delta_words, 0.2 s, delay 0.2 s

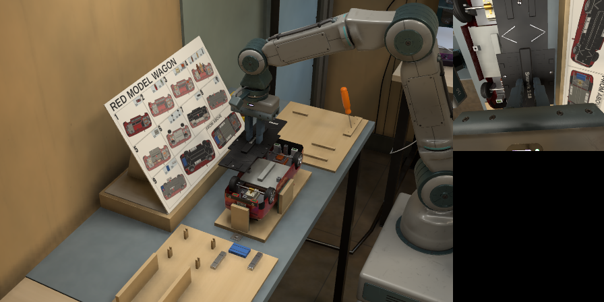R 57 835 1275, 0 100 1, -88 -1 48, 17. Camera 983, -1 57 82, 100 2 0

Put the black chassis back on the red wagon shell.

R left 20 near 44 tipaway 0 close 17
